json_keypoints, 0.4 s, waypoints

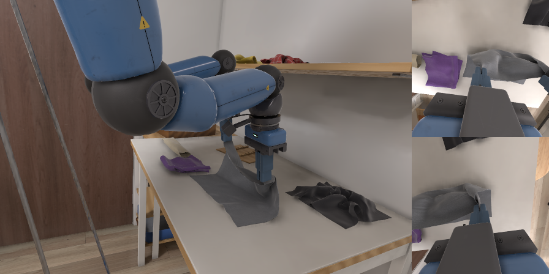R 511 -35 110, 17 0 -99, 0 -100 0, 3. L 517 171 151, 17 -1 -99, -1 -100 1, 2. Base. Camera 134 -460 336, 43 87 -25, 90 -42 8
{"right": {"points": [490.5, -34.9, 228.3, 510.6, -23.8, 110.0, 510.6, -46.5, 110.0]}, "left": {"points": [496.7, 171.8, 269.2, 517.2, 159.6, 151.0, 517.3, 182.0, 150.8]}, "base": [0.0, 0.0, 0.000]}

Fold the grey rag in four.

{"right": {"points": [544.2, -36.0, 195.2, 557.2, -24.7, 75.9, 557.2, -46.4, 75.8]}, "left": {"points": [553.3, 170.8, 233.2, 566.3, 159.5, 113.9, 566.4, 181.6, 113.9]}, "base": [0.0, 0.1, 0.000]}
